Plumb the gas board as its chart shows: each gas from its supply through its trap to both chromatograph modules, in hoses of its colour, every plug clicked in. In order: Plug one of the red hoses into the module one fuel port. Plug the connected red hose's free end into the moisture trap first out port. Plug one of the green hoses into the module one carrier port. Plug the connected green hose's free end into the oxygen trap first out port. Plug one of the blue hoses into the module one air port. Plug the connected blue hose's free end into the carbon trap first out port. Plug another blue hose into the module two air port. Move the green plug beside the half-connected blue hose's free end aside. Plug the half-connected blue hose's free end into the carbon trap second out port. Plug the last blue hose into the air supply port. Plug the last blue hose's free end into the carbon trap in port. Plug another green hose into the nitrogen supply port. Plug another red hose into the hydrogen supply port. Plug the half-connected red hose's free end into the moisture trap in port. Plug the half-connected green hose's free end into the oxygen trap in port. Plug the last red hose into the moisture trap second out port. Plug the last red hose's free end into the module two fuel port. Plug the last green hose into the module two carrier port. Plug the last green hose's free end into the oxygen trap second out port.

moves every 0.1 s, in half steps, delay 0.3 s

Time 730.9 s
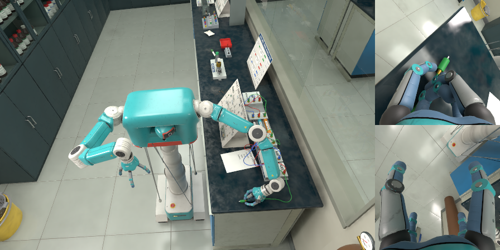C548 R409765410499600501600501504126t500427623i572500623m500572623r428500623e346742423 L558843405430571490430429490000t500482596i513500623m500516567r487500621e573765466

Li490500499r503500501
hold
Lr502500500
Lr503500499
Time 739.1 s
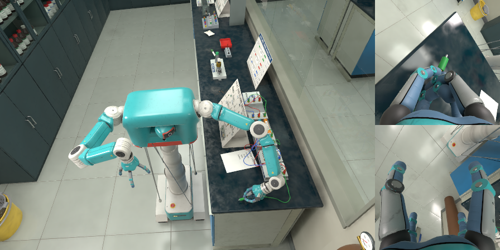C548 R409765410499600501600501504126t500427623i572500623m500572623r428500623e346742423 L557838405430571490430430490000t500482596i498500619m500516568r489500623e575760468

L500510500i507500503
L499502502i504500501
Li503500500
hold
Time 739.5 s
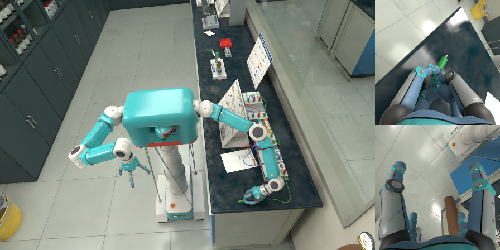C548 R409765410499600501600501504126t500427623i572500623m500572623r428500623e346742423 L557843405430571490430429490000t500482596i506500623m500517567r494500621e574764466

Li510500500r491500501
Li510500500r490500500
Li510500500r490500500
Li507500500r489500501
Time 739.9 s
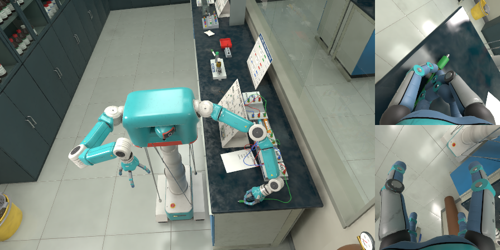C548 R409765410499600501600501504126t500427623i572500623m500572623r428500623e346742423 L557843405430571490430430490000t500482596i510500623m500516568r494500620e574764466

Lr492500502
Li502500500r495500503
hold
hold
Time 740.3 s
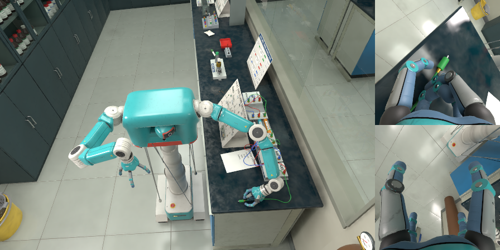C548 R409765410499600501600501504126t500427623i572500623m500572623r428500623e346742423 L557843405430571490430430490000t500482596i519500623m500516568r482500621e574764466

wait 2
L504482502
L506466502
L509468504
L511478505499500502500
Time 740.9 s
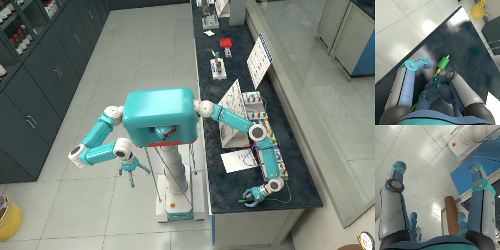C548 R409765410499600501600501504126t500427623i572500623m500572623r428500623e346742423 L557842405430571490430430490000t500482596i520500623m500517567r480500623e574763467

L512488503
L510494502
L506498502
hold
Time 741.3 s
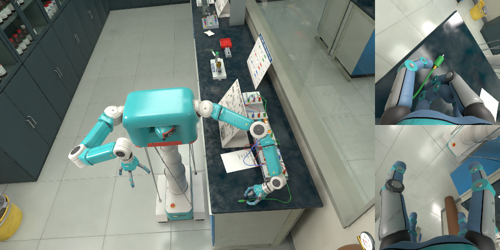C548 R409765410499600501600501504126t500427623i572500623m500572623r428500623e346742423 L560837405430571490430429490000t500482596i520500623m500516567r480500623e575761468

hold
hold
L488500502500502500500
L480504502500504500500
L482510501501504498500
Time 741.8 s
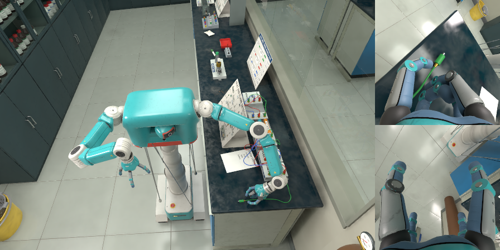C548 R409765410499600501600501504126t500427623i572500623m500572623r428500623e346742423 L560837405430570490430429490000t500482596i520500623m500517567r480500623e575761468

L486514503501506498500
L490518502
L495518502500502500500
L497516501
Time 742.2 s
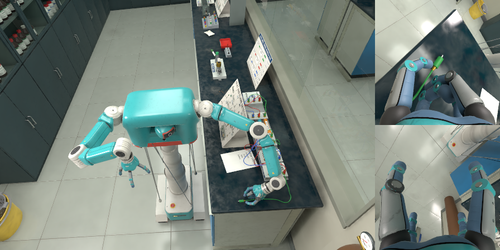C548 R409765410499600501600501504126t500427623i572500623m500572623r428500623e346742423 L557839406430571492430429492000t500482596i520500623m500516567r480500623e574762467

L497512501e494508489
L499506502
hold
Li500500501r501500500
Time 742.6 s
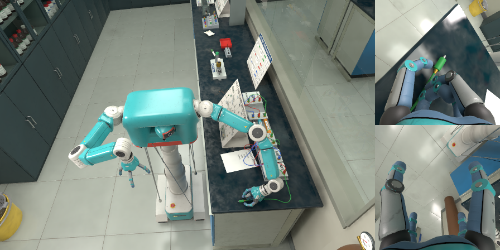C548 R409765410499600501600501504126t500427623i572500623m500572623r428500623e346742423 L556843406430571494429429493000t500482596i520500623m500517567r480500623e573764465

Li500500502r501500501
Li501500502
L499500502500502500500
L499498502i502500501r502500500
hold
Li501500499r500500499
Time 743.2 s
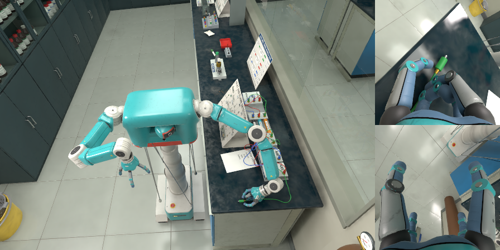C548 R409765410499600501600501504126t500427623i572500623m500572623r428500623e346742423 L556843406430571494430429494000t500482596i519500624m500516567r480500624e573764465

hold
Li502500498
Li501500499r509500500
Li490500500r510500500
Lr510500500
Li490500500r510500499
Li492500500r510500499
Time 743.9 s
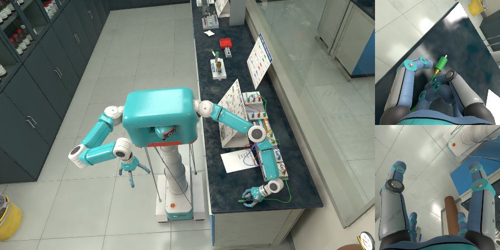C548 R409765410499600501600501504126t500427623i572500623m500572623r428500623e346742423 L556844406430571494430429494000t500482596i520500622m500517567r484500623e573764465

Lr510500498
Li494500500r510500498
Li490500498r509500496
Li487500496r508500495
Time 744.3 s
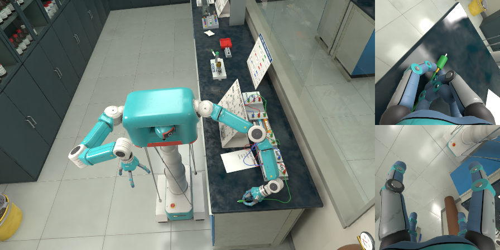C548 R409765410499600501600501504126t500427623i572500623m500572623r428500623e346742423 L556843406430571494430429494000t500482596i511500624m500516567r493500624e573764465

Li485500493r501500497
Li484500490r496500499
Li487500491r495500499
Li491500493r499500497
